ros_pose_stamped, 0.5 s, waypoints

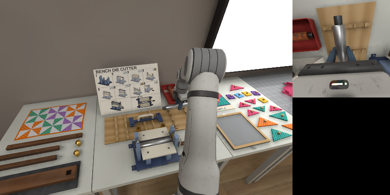R 615 -208 884, 1 -1 -100, -100 -1 -1, 31. Base. Camera 9 131 1500, 75 -16 -64, -21 -98 0
pose: {position: {x: 0.6154, y: -0.2083, z: 0.8837}, orientation: {x: 0.710, y: -0.704, z: 0.004, w: 0.000}}
gripper: {position: 0.0314}
base: {forward: 0.0000, left: 0.0000, turn_left: 0.000}

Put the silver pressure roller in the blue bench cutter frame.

pose: {position: {x: 0.4839, y: -0.0894, z: 0.9810}, orientation: {x: 0.710, y: -0.704, z: 0.004, w: -0.001}}
gripper: {position: 0.0000}
